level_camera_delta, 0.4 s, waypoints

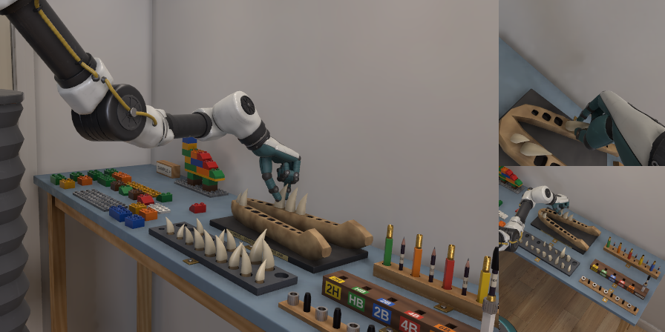R 87 309 1204, 18 97 -15, 82 -6 58, 1, tips 13 34 123, 17 56 125, 6 45 64, -10 43 57, -22 41 52. Base. Camera 1195, 1 20 98, 100 -4 0

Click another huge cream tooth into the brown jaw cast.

R492528493499500501499t507538480i507462476m500500500r500500499l501500499 B500500500
